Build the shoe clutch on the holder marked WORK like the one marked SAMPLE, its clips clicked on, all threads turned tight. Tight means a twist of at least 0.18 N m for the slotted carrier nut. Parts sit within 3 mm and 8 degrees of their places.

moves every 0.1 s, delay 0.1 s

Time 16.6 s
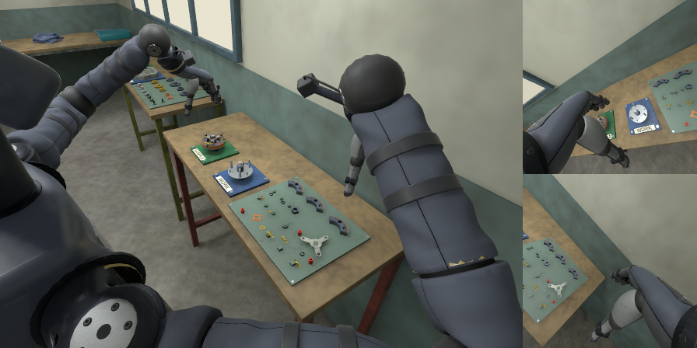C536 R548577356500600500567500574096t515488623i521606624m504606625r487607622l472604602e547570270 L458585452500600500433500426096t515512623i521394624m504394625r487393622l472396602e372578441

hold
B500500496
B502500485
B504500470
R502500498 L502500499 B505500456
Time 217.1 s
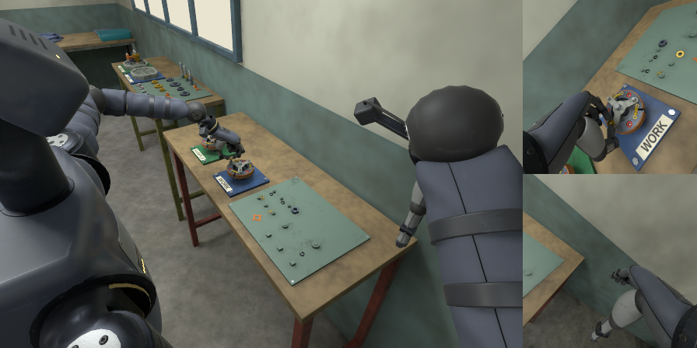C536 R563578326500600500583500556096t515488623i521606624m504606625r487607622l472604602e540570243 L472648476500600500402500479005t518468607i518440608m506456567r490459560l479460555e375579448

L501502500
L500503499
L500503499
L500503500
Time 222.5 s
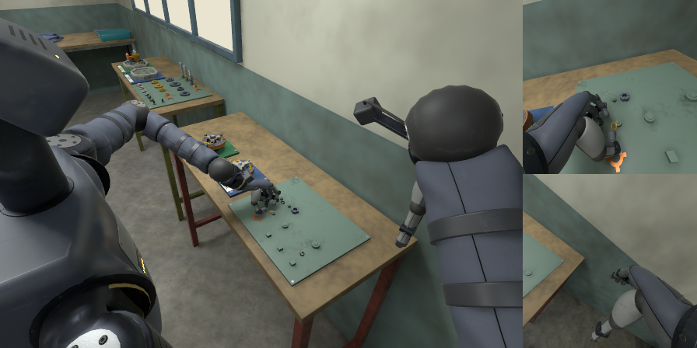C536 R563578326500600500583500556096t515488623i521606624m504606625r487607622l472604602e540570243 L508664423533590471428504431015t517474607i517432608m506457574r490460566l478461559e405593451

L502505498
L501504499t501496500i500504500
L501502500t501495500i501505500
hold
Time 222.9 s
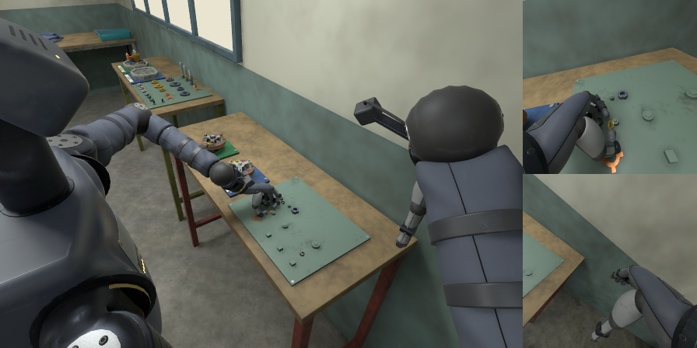C536 R563578326500600500583500556096t515488623i521606624m504606625r487607622l472604602e540570243 L508666423533590471428505431012t517473607i517434608m506457574r490460566l478461559e406595451

Lt500497500i500505500
Li500505500
Lt500498500i500505500
Lt500498500i501505500
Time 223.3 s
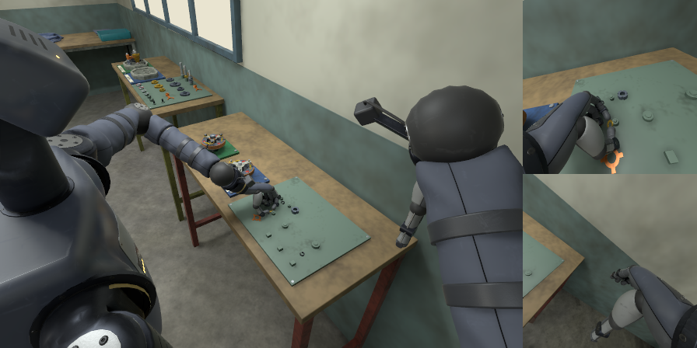C536 R563578326500600500583500556096t515488623i521606624m504606625r487607622l472604602e540570243 L508666423533590471428505431005t517469607i518440608m506457574r490460566l478461559e406595451

Lt500501499i500501499
Lt500498498i500503498m500500499r500500499l501500499
Lt501496497i501504497m500500497r500500497l501499497
hold
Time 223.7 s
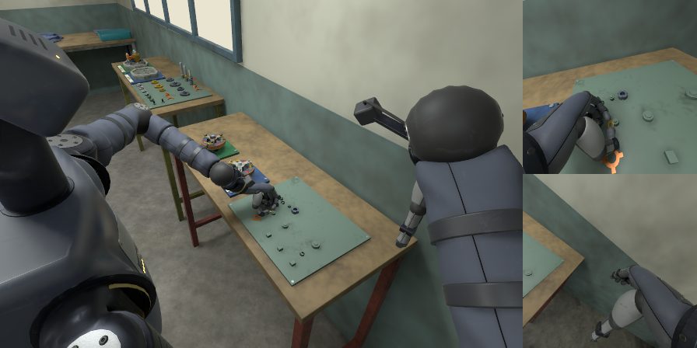C536 R563578326500600500583500556096t515488623i521606624m504606625r487607622l472604602e540570243 L508666423533590471428505431004t518468606i518441608m506457573r490460565l479461558e406595451

L500498500t500496498i501505497m500500497r500500497
L500496500501500501500t499498499i500505498m500500497r500500497l500500498
L501493499505500506500t499499500i500504499m500500497l500500498
L502491498510500511500m500500497r500499498
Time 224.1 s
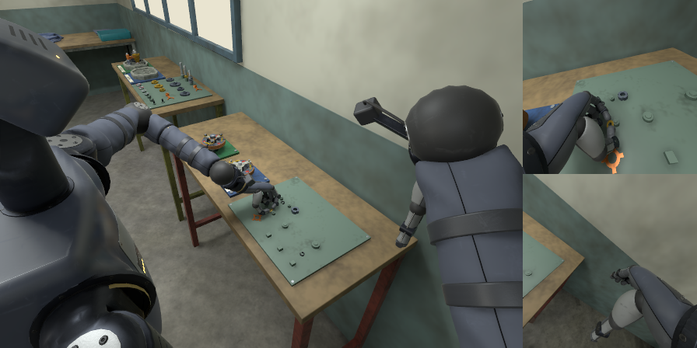C536 R562578326500600500583500556096t515488623i521606624m504606625r487607622l472604602e540571243 L508665423530592474428504431004t518468606i518441608m506457569r491460561l479460555e408593451

L503490497515500517500m500499498e536480498
L503490497517500520500
L503492498515500517500
L502496498510500512500t500498498i501504497
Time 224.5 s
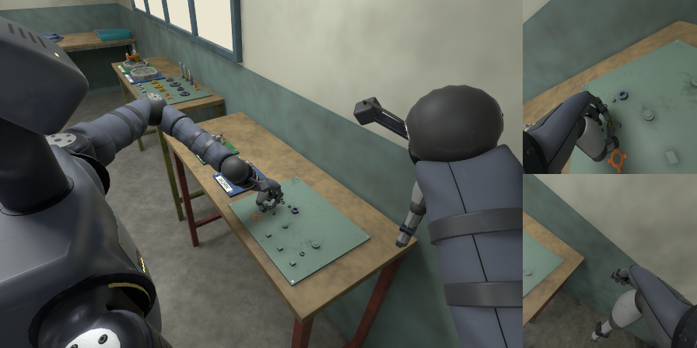C536 R563578326500600500583500556096t515488623i521606624m504606625r487607622l472604602e540570243 L509661423505600495427501432004t518468607i518441609m506456567r491459560l479460554e423586449

L500498500505500506500t500499499r499499499
L499500500502500502500r499499500
Li501504498m500500501
Lt499499499
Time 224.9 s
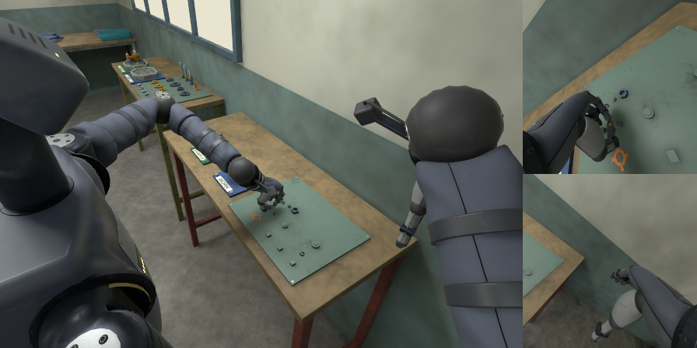C536 R563578326500600500583500556096t515488623i521606624m504606625r487607622l472604602e540570243 L509661423500600500427500432004t518468607i518441608m506456567r490458560l479460554e427585448

hold
hold
hold
L498488503
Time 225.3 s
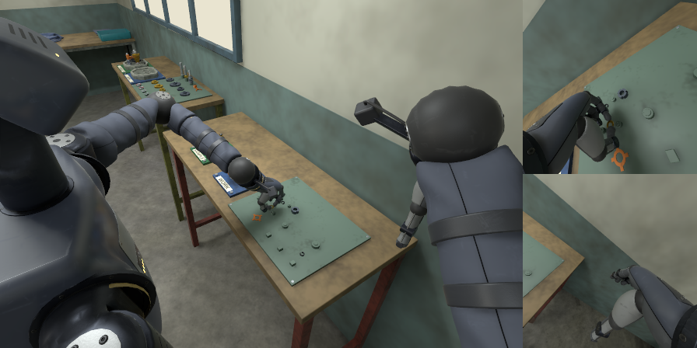C536 R563578326500600500583500556096t515488623i521606624m504606625r487607622l472604602e540570243 L509661423500600500427500432004t518468607i519441608m506456568r490458560l479460554e427585448

L494477508
L485473521e473483508
L476476533500501500500e459484508
L471478541e451486507
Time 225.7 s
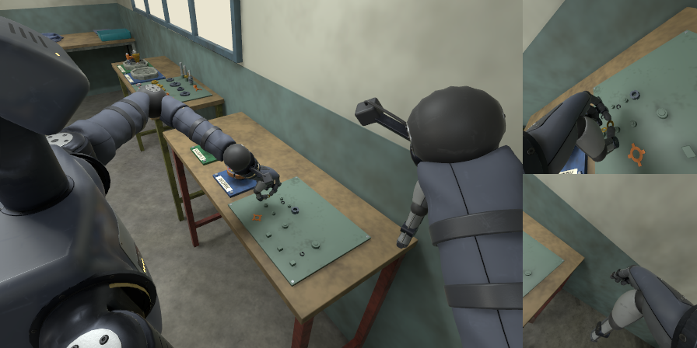C536 R563578326500600500583500556096t515488623i521606624m504606625r487607622l472604602e540570243 L503650431500600500427500432004t518468607i519441608m506456568r490458560l479460554e415579451

L468481544
L468485545
L469490544
L473495539500501500500
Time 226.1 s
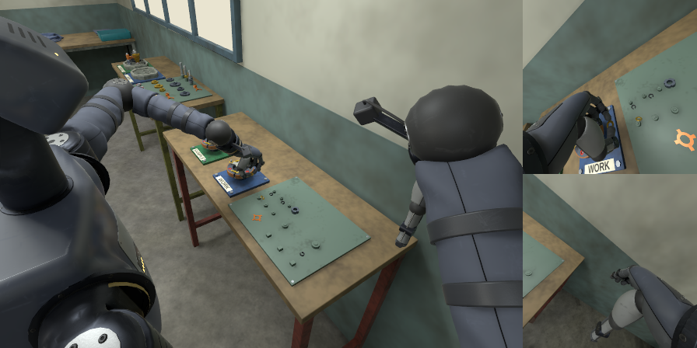C536 R563578326500600500583500556096t515488623i521606624m504606625r487607622l472604602e540570243 L489644451500600500426500432004t518468607i519441608m506456568r490458560l479460554e393577452

L477501532
L484509522
L492514512
L497511505
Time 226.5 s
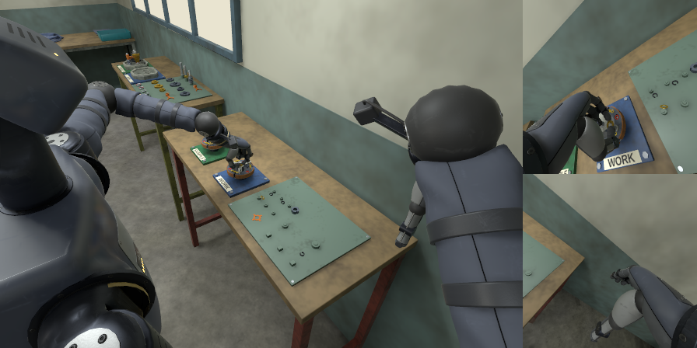C536 R562578326500600500583500556096t515488623i521606624m504606625r487607622l472604602e540570243 L481646460500600500426500433004t518468607i519441608m506456568r490458560l479460554e385578450

L499506501
hold
hold
hold
hold
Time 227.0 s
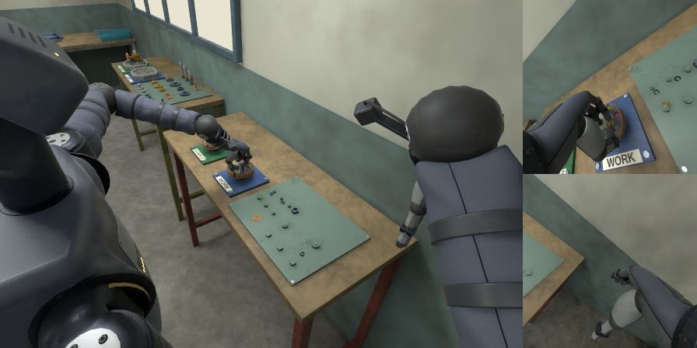C536 R563578326500600500583500556096t515488623i521606624m504606625r487607622l472604602e540570243 L481648461500600500426500433004t518468607i519441608m506456568r490458560l479460554e384579450

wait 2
L500501499
L500502500
L500503500
L500503500
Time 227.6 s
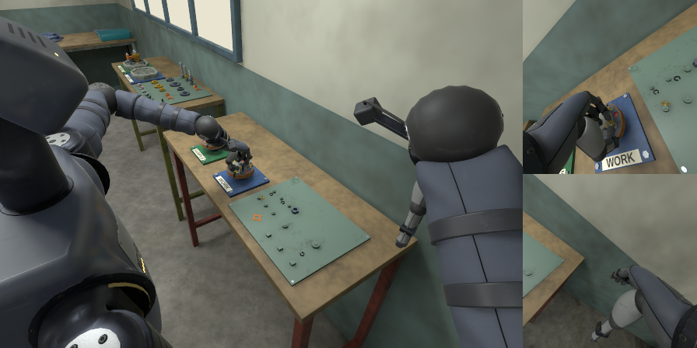C536 R563578326500600500583500556096t515488623i521606624m504606625r487607622l472604602e540570243 L481649461500600500426500433004t518468607i519441608m506456568r490458560l479460554e385579450

L500503500
L500503500
L500504500
L500504500
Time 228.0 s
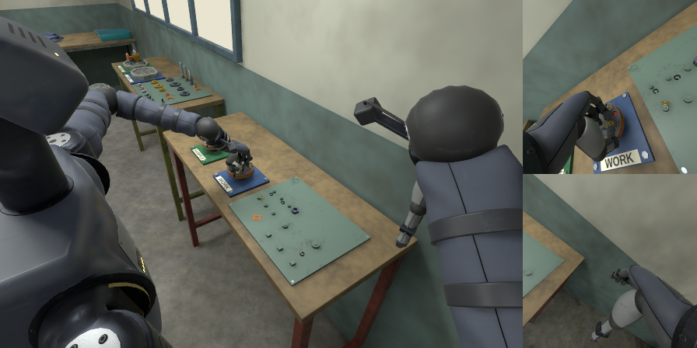C536 R563578326500600500583500556096t515488623i521606624m504606625r487607622l472604602e540570243 L481650461500600500426500433004t518468607i519441608m506456568r490458560l479460554e385580450

L500504500
hold
hold
hold
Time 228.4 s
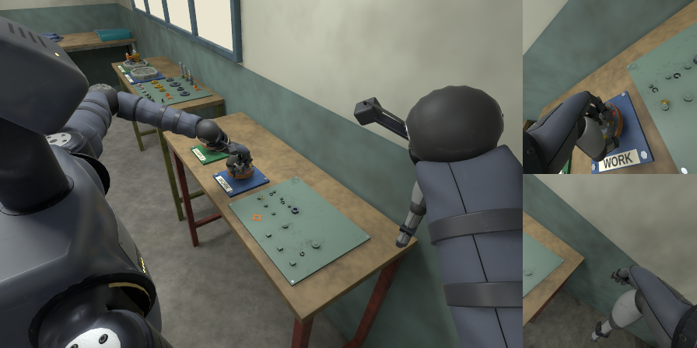C536 R563578326500600500583500556096t515488623i521606624m504606625r487607622l472604602e540570243 L481652461500600500426500433004t518468607i519441608m506456568r490458560l479460554e385580450

Li500502499
Lt500499500i500501500
Lt500502500i500498500
Lt500504500i500497500
Lt500505502i500495500
